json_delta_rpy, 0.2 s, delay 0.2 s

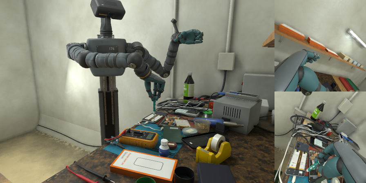R 395 196 130, -8 11 -99, -47 87 13, 0, tips 15 39 124, 25 55 126, 6 53 125, -10 43 56, -22 42 51. L 322 388 411, 79 -56 -24, -61 -76 -23, 96, tips 15 12 123, 21 -106 124, 4 -106 125, -13 -107 122, -28 -104 102. Camera 1174 -46 342, -96 20 -22, 20 98 -1

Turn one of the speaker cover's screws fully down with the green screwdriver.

{"right": {"position": {"x": -0.1, "y": -0.3, "z": 0.0}, "rotation": {"roll": 0.1, "pitch": 0.1, "yaw": 0.2}}, "left": {"position": {"x": 0.0, "y": -0.4, "z": 0.1}}}
